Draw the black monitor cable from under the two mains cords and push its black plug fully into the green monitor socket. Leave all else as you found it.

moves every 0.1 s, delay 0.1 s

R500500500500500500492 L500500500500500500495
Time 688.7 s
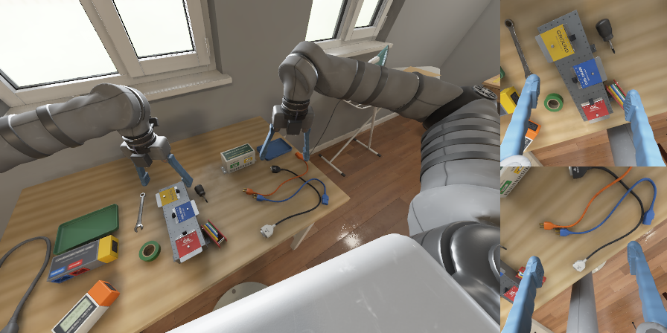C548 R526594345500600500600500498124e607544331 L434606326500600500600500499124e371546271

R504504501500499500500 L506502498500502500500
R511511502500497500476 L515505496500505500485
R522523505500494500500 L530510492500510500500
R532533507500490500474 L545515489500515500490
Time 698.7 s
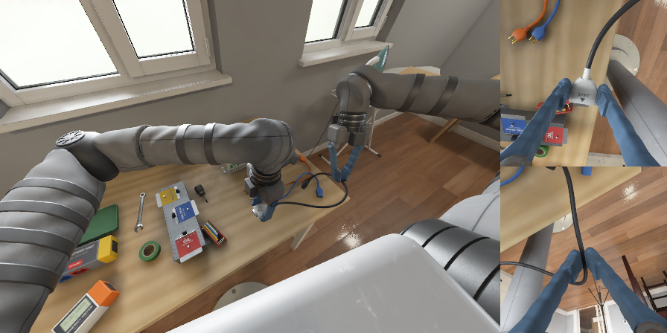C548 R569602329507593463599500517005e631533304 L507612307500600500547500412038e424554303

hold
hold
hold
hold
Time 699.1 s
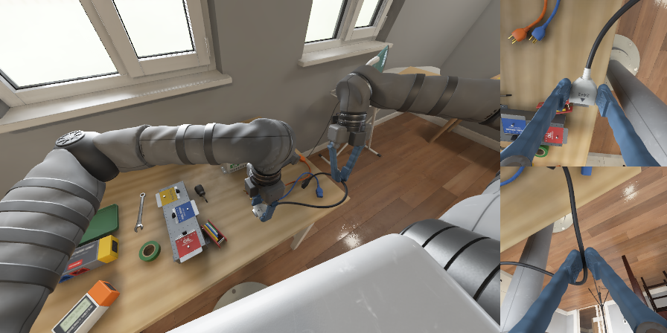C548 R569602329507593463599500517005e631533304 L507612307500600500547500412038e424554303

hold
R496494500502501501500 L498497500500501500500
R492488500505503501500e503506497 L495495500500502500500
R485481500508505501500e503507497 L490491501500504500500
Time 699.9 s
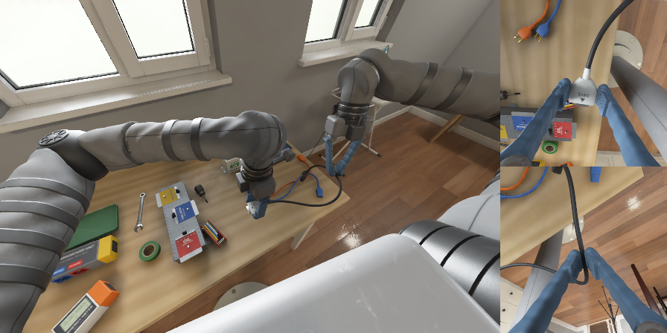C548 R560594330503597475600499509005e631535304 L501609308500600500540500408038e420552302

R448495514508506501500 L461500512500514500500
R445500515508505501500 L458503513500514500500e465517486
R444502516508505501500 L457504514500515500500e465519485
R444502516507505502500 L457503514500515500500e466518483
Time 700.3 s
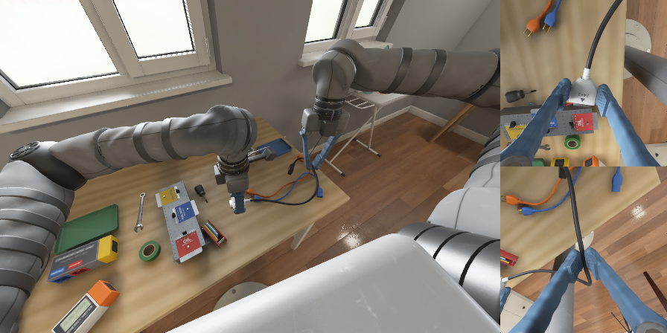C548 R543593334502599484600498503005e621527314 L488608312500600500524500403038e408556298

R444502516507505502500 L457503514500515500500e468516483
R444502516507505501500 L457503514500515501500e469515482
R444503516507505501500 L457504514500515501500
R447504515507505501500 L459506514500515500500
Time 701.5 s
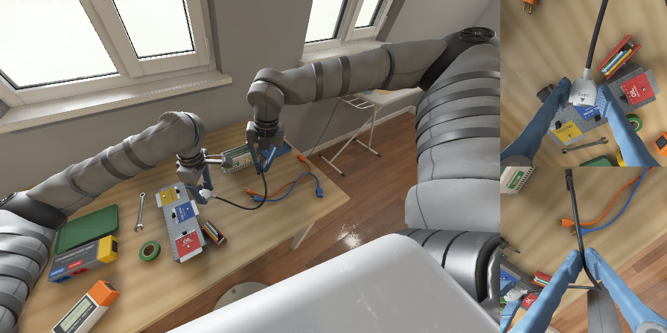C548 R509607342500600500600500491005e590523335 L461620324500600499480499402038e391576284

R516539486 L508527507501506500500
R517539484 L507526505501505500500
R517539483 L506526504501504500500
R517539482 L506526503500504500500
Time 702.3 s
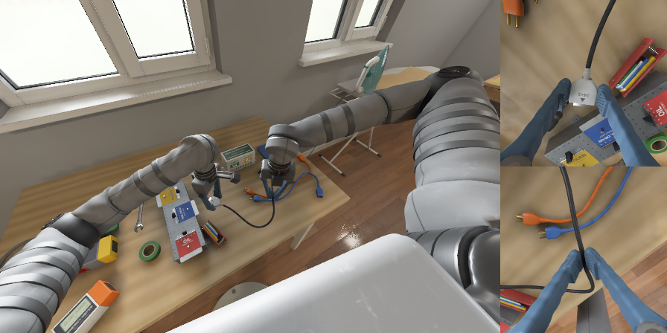C548 R520633331500600500600500491005e598537335 L465638327500600499469499405038e399593281

R510534487 L501525501
R510533488e501516501 L501525501
R509532489 L500524501
R508527490 L500520501
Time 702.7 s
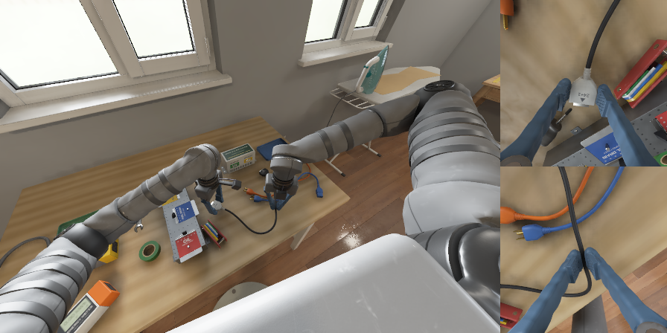C548 R524645327500600500600500491005e599544335 L466647328500600500468500405038e402600278

R506521492 L500516500
R504512496
R502505498 L500504500
hold
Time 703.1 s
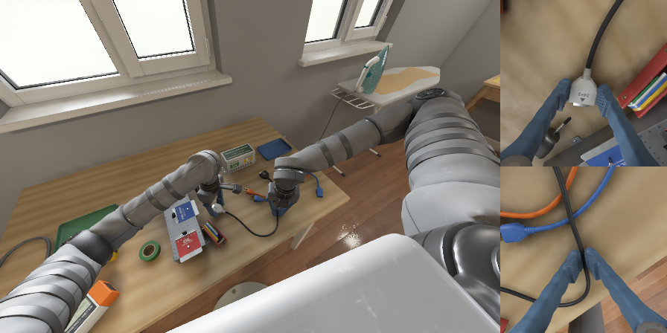C548 R526652325500600501600500491005e599548335 L466652328500600500468500405038e404605275

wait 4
R500501500500500500519 L501500500500500500514
hold
hold
L500500500
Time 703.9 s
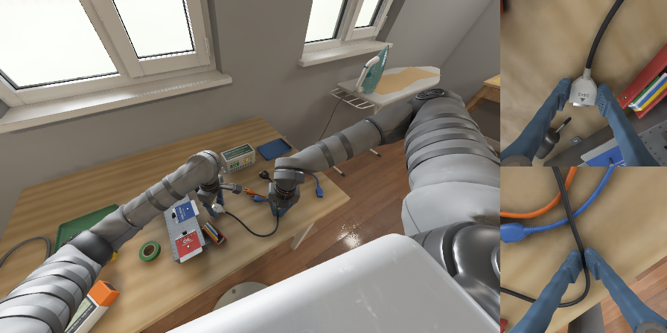C548 R526652325500600501600500491005e599548335 L466652328500600500468500405041e404605275

hold
hold
R500498500 L500499500
R500490500 L500493500e499498502
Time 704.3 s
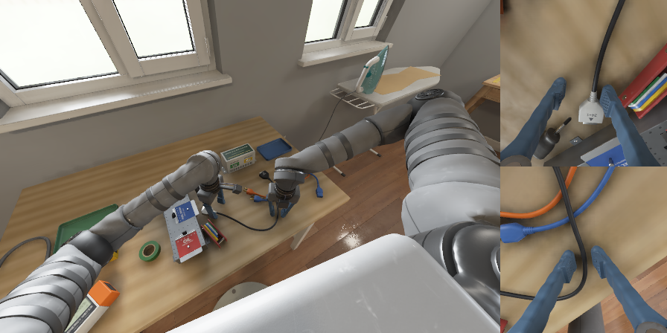C548 R526652325500600501600500491024e599548335 L466652328500600500468500405052e404605275

R500480500500500500505 L500483500e497491506
R499471503501498500500 L500472500
R498469508502496500511 L499464499
R497476518505492501500 L497461497
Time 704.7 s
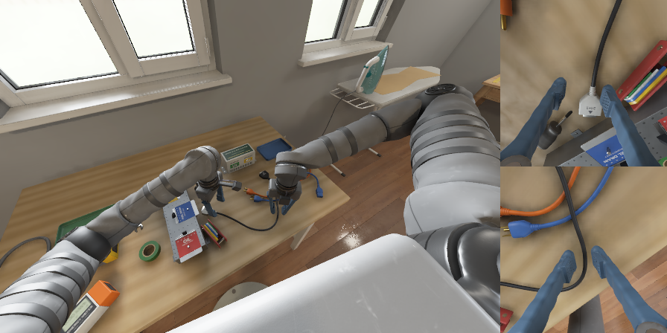C548 R526645325499600501600501492024e601545334 L466646328500600501468500405052e403602277

R496487528507487502517 L495459495499500500504
R495496536510484503500 L491457490e481463510
R494500540511481503506 L487453486499500499506e477461507
R494501541512481503500e506503497 L484453482
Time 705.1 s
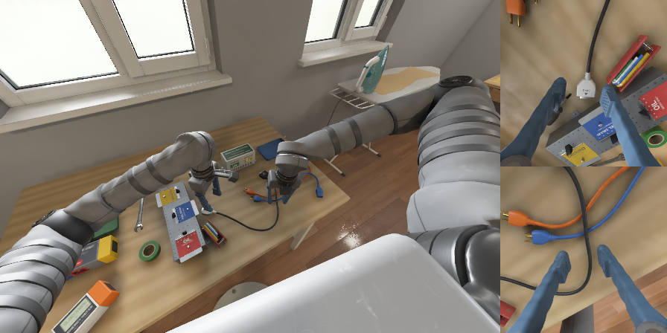C548 R524640334496599509600503507045e602541333 L464632326500600501468500405052e397590282

R494501542512480503505e508507496 L483455480499500500508
R494502542512480503500e509508495 L485464483
R493501542512480503506 L488474486
R493501542512480503500 L493485492
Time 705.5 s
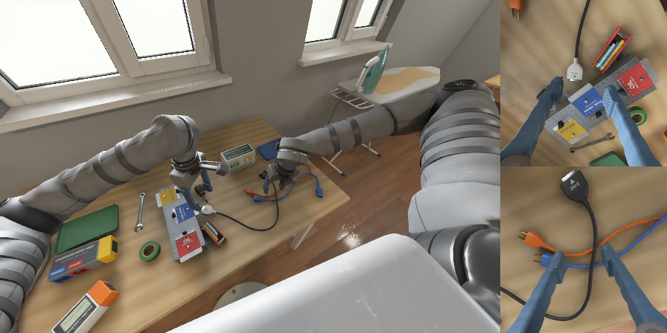C548 R522641349489597521595505531056e604542332 L458617320500600501468501405060e389577282

R494502541512480504506
R494502540512481504500
R494501538512482504500
R495500532510485503500
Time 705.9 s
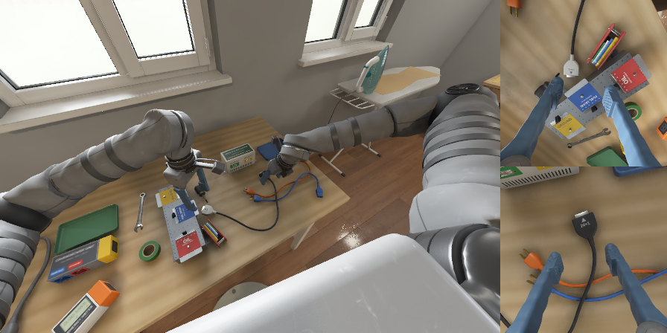C548 R519642363479593530585503552064e607543331 L457614318500600500468500405060e386573282

R496500524508489502500
R498500514505493501500
R499500507502497501503
R500500502501499500503
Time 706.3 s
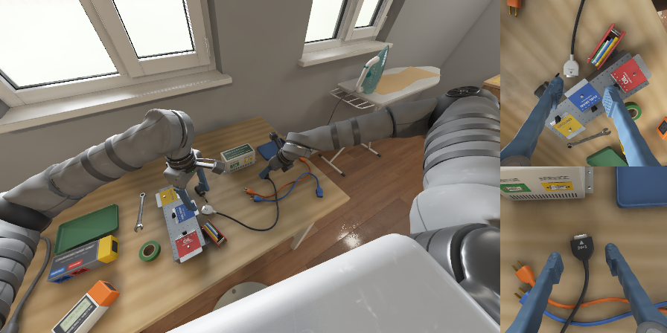C548 R518642370472590534578500563064e608544330 L457615318500600500468500405060e386573282

R500500500500500500503
R500500500500500500503
hold
hold
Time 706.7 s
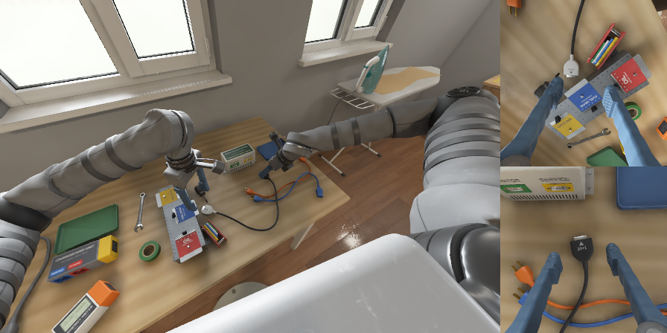C548 R518642371472590534577500564067e608544330 L457614318500600500468500405060e386573282

hold
R498507501501500500496
R496514502501499501491
R494521503501498501500
R493522504501498501500
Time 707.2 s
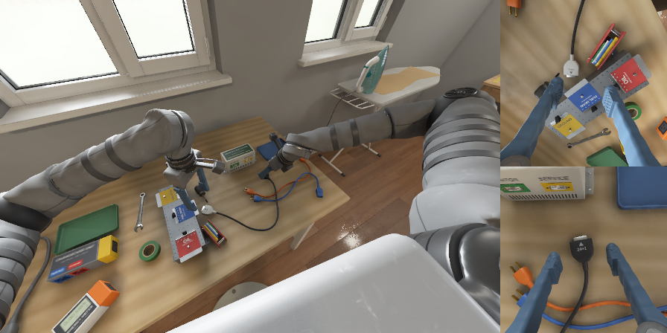C548 R517644371472589535577500564067e607545330 L457614318500600500468500405060e386573282

R495520503
R497515502501499501500
hold
R500504500
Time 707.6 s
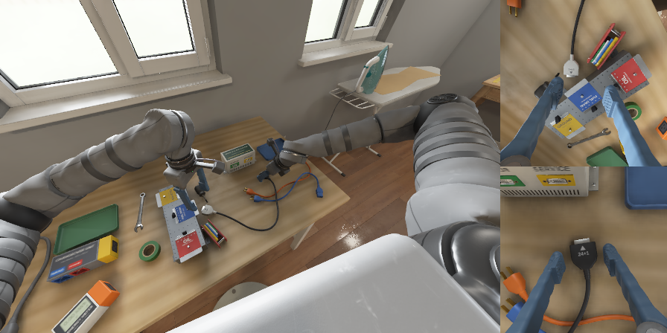C548 R516650372470589535576500565058e604549332 L457615318500600500468500405060e386573282

hold
R500501500500500500460
R500500500500500500460
R500500500500500500460
hold
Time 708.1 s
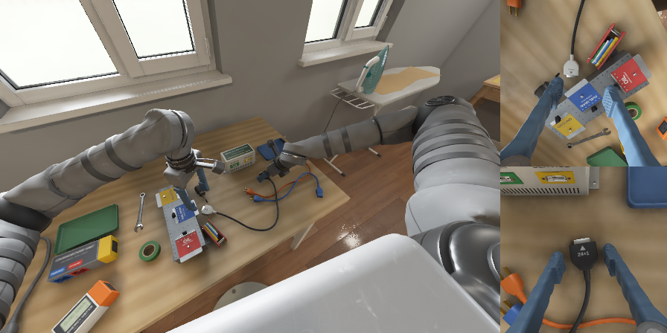C548 R515651372470589535576500565058e605550332 L457614318500600500468500405060e386573282

R500500500500500500460
R500500500500500500490
R500500500500500500490
R500500500500500500490
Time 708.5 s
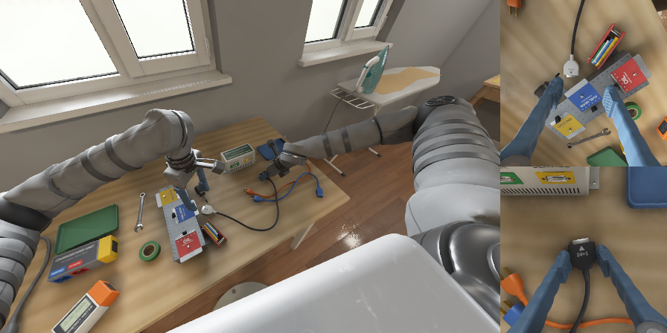C548 R515651372470588535576500565038e605550332 L457615318500600500468500405060e386573282

hold
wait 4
R499491499
R497481497
R492469495500501500500
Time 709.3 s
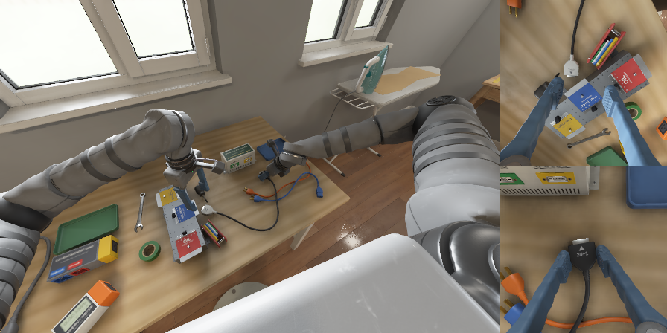C548 R515650372470588535576500565038e605550332 L457615318500600500468500405060e386573282

R484465493500503500500
R472469492500506500500
R461478491501508500500
R451490490501510501500
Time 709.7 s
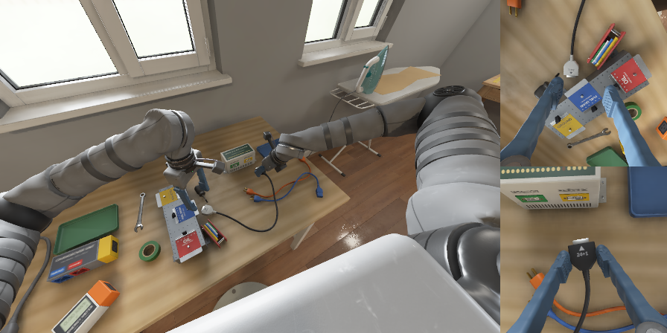C548 R509639370471588537578500562038e603545333 L457614318500600500468500405060e386573282

R446498491502512501500
R450505494501511502500
R458508499501508502500
R473511505501505501500
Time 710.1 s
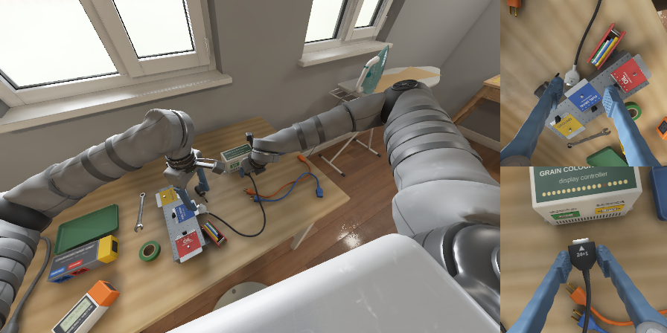C548 R492639366475588541586500552038e586546341 L457615318500600500468500405060e386573282

R483512508
R492509508
hold
hold
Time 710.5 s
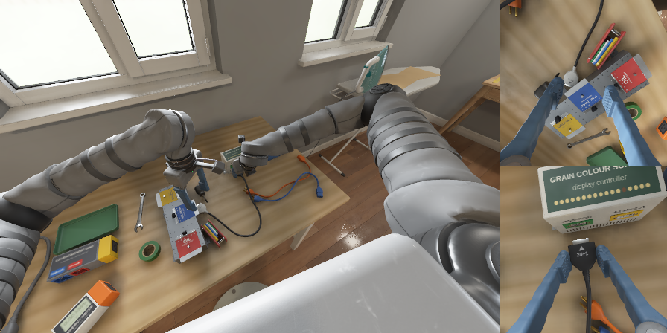C548 R486642369476587543587500549038e577549344 L457615318500600500468500405060e386573282

hold
hold
R497499505500501501500
R494499510
R492499513
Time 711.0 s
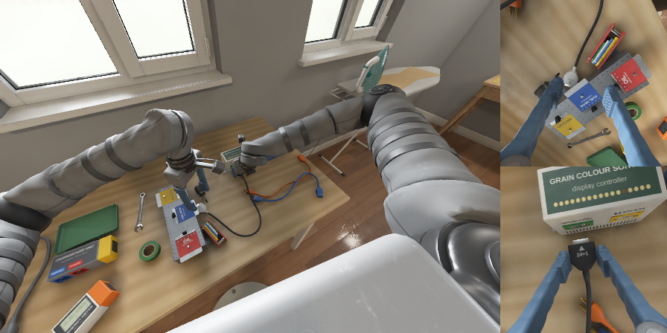C548 R486642370476587543587500549038e577549344 L457614318500600500468500405060e386573282

R493499512
R495499509
R496499507
R497500506
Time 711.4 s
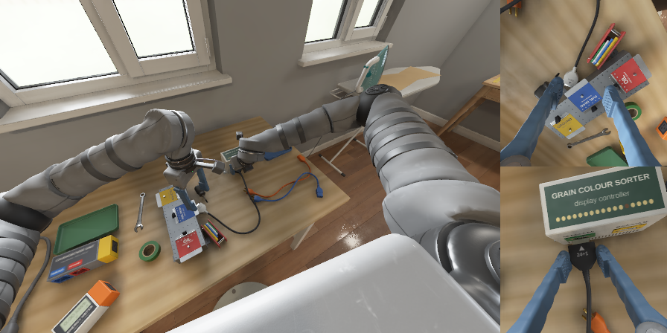C548 R484642373475587543587501549038e575549344 L457615318500600500468500405060e386573282

R497500505
R496500506
R496500507
R495500509
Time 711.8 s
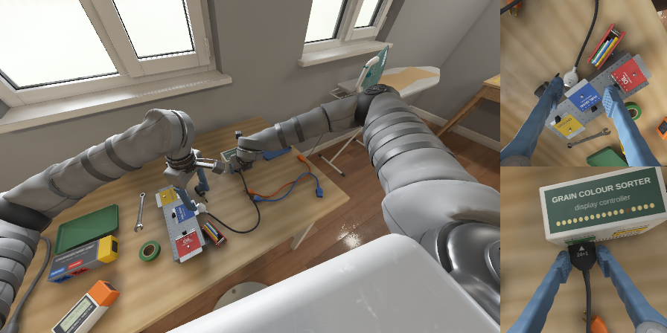C548 R483642374476587543588501548038e574549345 L457614318500600500468500405060e386573282

R495500509
R495500509
hold
hold
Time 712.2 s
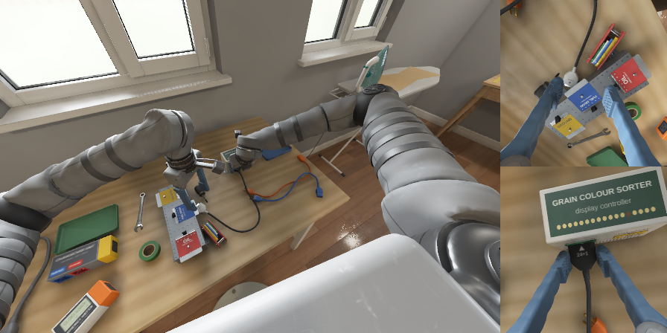C548 R482642375476587542587501548038e573549345 L457614318500600500468500405060e386573282

hold
R497499505
R499499502
R500499500
R501499498
hold
L500500500
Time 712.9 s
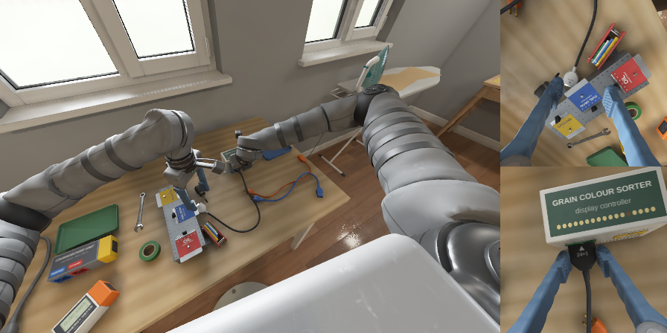C548 R483642375476587543588501548038e574549345 L457615318500600500468500405060e386573282

hold
hold
R500500500
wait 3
R500500500500500500522
hold
hold
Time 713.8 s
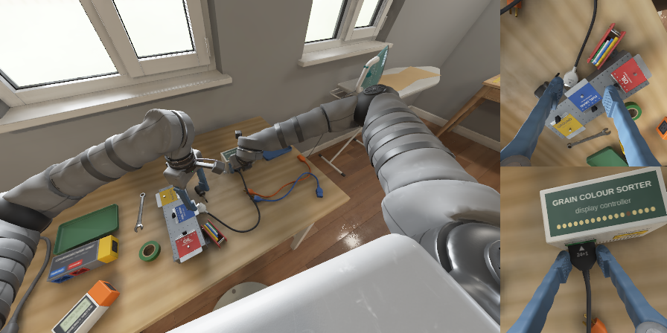C548 R483642375475587543587501548038e574549345 L457615318500600500468500405060e386573282

hold
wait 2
R501496498
R503487495
R505477491
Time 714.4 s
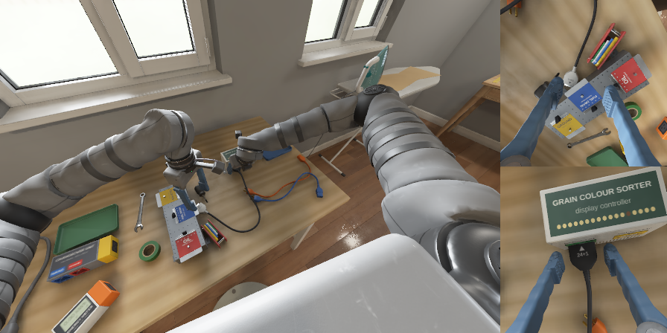C548 R483642375475587543587501549060e574549345 L457615318500600500468500405060e386573282

R507468488
R508461485
R510454482
R511453480
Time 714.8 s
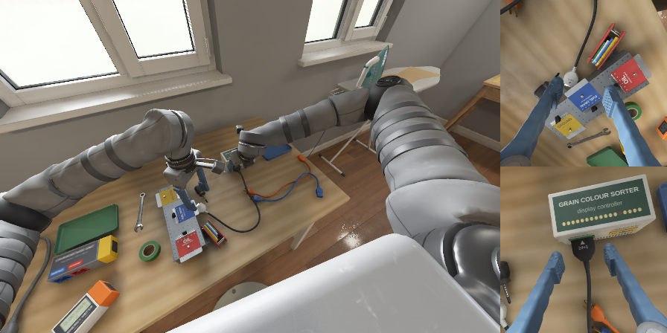C548 R485632371475587543587501549060e578543344 L457615318500600500468500405060e386573282

R510460483
R507473487
R503486493
hold
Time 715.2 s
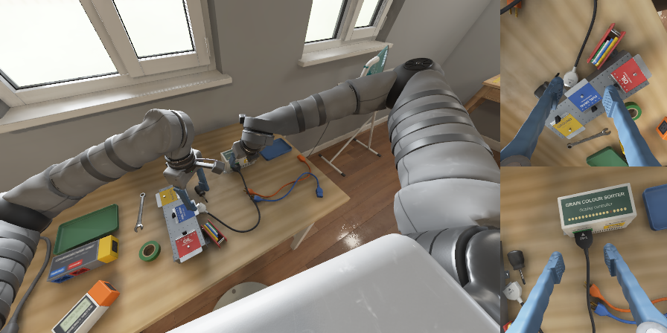C548 R488618366475587543587501549060e583535341 L457615318500600500468500405060e386573282

hold
hold
hold
hold
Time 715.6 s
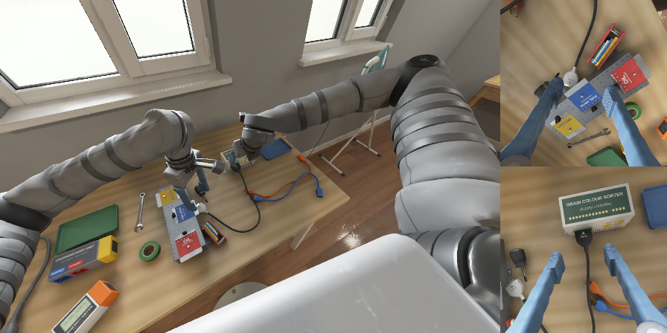C548 R488617365475587543587501549060e584534341 L457615318500600500468500405060e386573282

hold
hold
hold
hold
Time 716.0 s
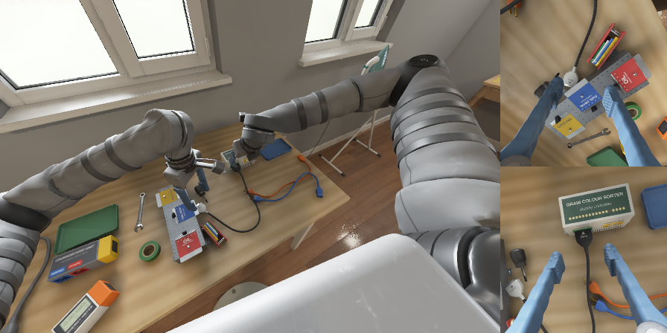C548 R488617365475587543587501548060e584534341 L457615318500600500468500405060e386573282

hold
hold
hold
hold
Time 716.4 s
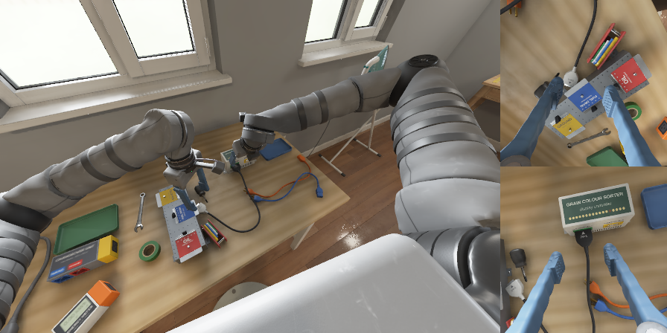C548 R488617365475587543587501548060e584534341 L457615318500600500468500405060e386573282

done
